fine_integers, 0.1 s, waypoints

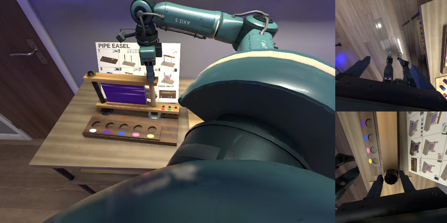R 392 -424 261, 0 0 -100, 60 -80 0, 45. L 376 180 337, 0 0 -100, 0 -100 0, 110. Base. Head -56 48. Camera 73 -65 587, 37 -55 -74, -83 -56 0
39218,-42376,26076,-29772,-10010,77,4476,37604,17977,33663,31413,23,4,11000,0,0,0,-9757,8404

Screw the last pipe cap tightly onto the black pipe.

39220,-42379,27076,-29634,-10181,97,4476,37627,17996,33590,31413,24,3,11000,30,17,0,-9753,8404
